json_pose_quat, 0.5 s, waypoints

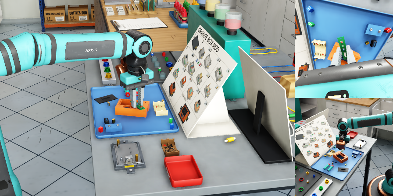R 488 248 68, 0 1 -100, -91 -42 -1, 17. Camera 354 -1066 756, 11 89 -45, 99 -12 1
{"arm": {"position": [0.488, 0.248, 0.068], "rotation": [0.004, -0.844, 0.537, 0.000], "gripper": 0.017}}

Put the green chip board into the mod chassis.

{"arm": {"position": [0.421, 0.048, 0.068], "rotation": [-0.001, -0.743, 0.669, 0.001], "gripper": 0.000}}
